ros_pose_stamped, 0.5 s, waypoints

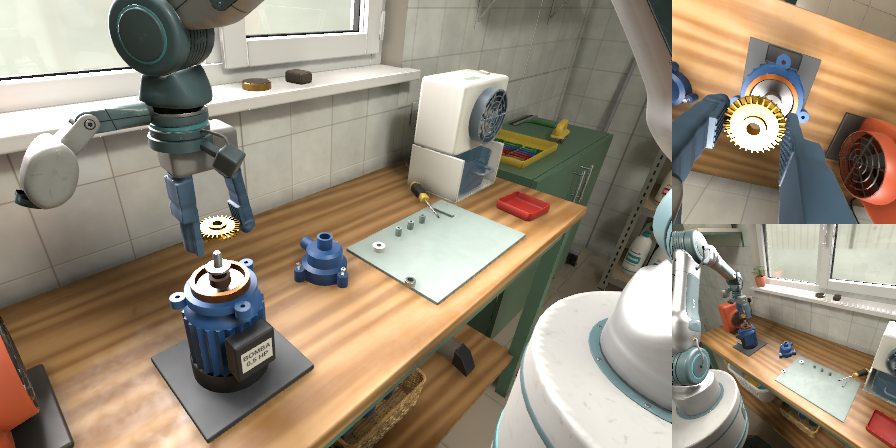R 348 494 250, 1 1 -100, -39 92 0, 58. Base. Camera -127 487 539, 81 -31 -50, -35 -94 3
pose: {position: {x: 0.3476, y: 0.4944, z: 0.2500}, orientation: {x: -0.198, y: 0.980, z: 0.002, w: 0.007}}
gripper: {position: 0.0582}
base: {forward: 0.0000, left: 0.0000, turn_left: 0.000}

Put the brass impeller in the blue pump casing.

pose: {position: {x: 0.4442, y: 0.3828, z: 0.2452}, orientation: {x: -0.198, y: 0.980, z: 0.001, w: 0.006}}
gripper: {position: 0.0484}
base: {forward: 0.0002, left: -0.0001, turn_left: 0.000}
